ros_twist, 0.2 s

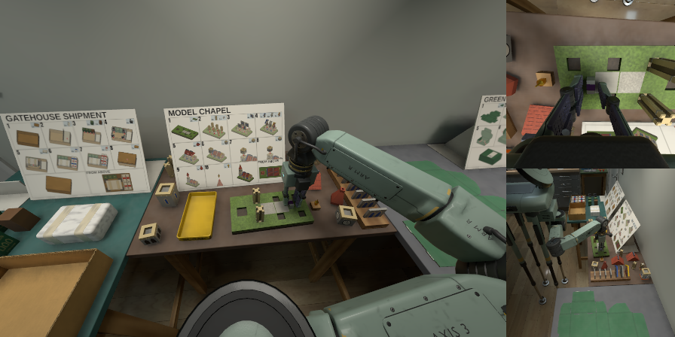R 562 -162 896, -1 0 -100, -5 100 0, 27. Base. Head -5 43. Camera 239 -7 1345, 73 -7 -68, -9 -100 0

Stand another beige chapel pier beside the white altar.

twist: {linear: {x: 0.055, y: -0.044, z: 0.133}, angular: {x: 0.00, y: 0.00, z: -0.18}}
gripper: {position: 0.040}
cmd_vel: {linear: {x: 0.000, y: 0.000}, angular: {z: 0.00}}
head: {pan: 0.00, tilt: 0.00}
